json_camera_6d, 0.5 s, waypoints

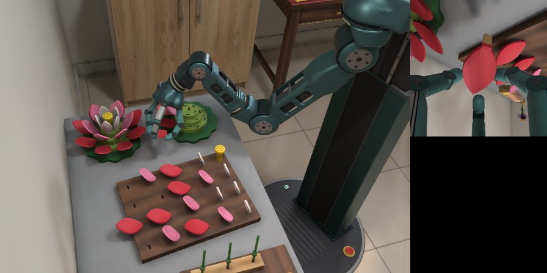R -142 -8 1247, -33 93 18, 74 37 -57, 47, tips 0 -34 152, 29 17 152, -24 14 150. Base. Camera 1057, 3 -68 -74
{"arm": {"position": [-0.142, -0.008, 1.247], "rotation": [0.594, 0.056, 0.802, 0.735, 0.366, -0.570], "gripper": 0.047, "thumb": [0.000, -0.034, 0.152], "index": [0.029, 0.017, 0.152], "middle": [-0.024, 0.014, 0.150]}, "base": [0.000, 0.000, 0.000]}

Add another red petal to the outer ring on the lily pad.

{"arm": {"position": [-0.079, -0.037, 1.319], "rotation": [0.408, -0.062, 0.911, 0.904, 0.170, -0.393], "gripper": 0.047, "thumb": [0.000, -0.033, 0.152], "index": [0.028, 0.016, 0.152], "middle": [-0.026, 0.015, 0.152]}, "base": [0.000, 0.000, 0.000]}
